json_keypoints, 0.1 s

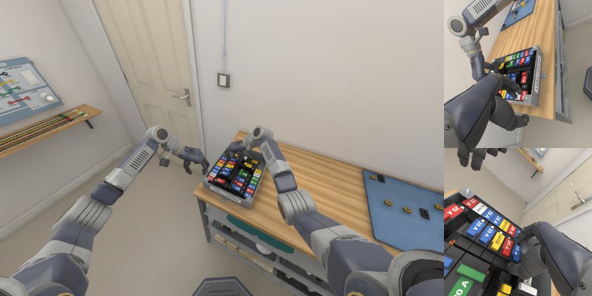R 656 -96 78, 1 1 -100, 53 85 1, 42, tips 14 17 124, 23 73 126, 6 73 126, -10 43 56, -22 42 51. L 539 88 138, 0 0 -100, -7 100 0, 44, tips 15 -17 125, 24 -76 126, 6 -75 126, -10 -40 66, -21 -39 60. Base. Head -3 43. Camera 118 -4 672, 73 -4 -68, -5 -100 0
{"right": {"points": [655.4, -97.4, 198.1, 640.2, -122.5, 77.7, 672.6, -70.1, 78.4], "thumb": [14.5, 16.7, 124.5], "index": [23.1, 73.2, 126.0], "middle": [6.4, 73.3, 125.9], "ring": [-10.0, 43.3, 56.0], "little": [-21.6, 41.6, 51.2]}, "left": {"points": [538.9, 88.3, 258.0, 536.8, 119.7, 137.9, 541.3, 55.9, 138.1], "thumb": [15.3, -16.9, 124.6], "index": [24.1, -76.5, 125.7], "middle": [6.0, -75.2, 125.7], "ring": [-9.8, -40.1, 65.7], "little": [-21.4, -39.1, 59.7]}, "base": [0.0, 0.0, 0.000], "head": [-0.051, 0.749]}

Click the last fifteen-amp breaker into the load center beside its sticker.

{"right": {"points": [654.9, -97.1, 197.9, 638.5, -124.3, 77.5, 673.3, -67.9, 78.3], "thumb": [14.4, 13.7, 124.5], "index": [23.1, 76.2, 126.0], "middle": [6.4, 76.3, 125.9], "ring": [-10.1, 43.7, 56.2], "little": [-21.4, 40.9, 51.1]}, "left": {"points": [588.9, 100.1, 258.3, 582.1, 127.0, 138.2, 595.8, 72.3, 138.4], "thumb": [15.3, -20.9, 124.7], "index": [24.1, -71.6, 125.7], "middle": [6.0, -71.7, 125.7], "ring": [-9.8, -40.8, 65.1], "little": [-21.2, -39.2, 59.8]}, "base": [-0.1, -0.2, 0.000]}
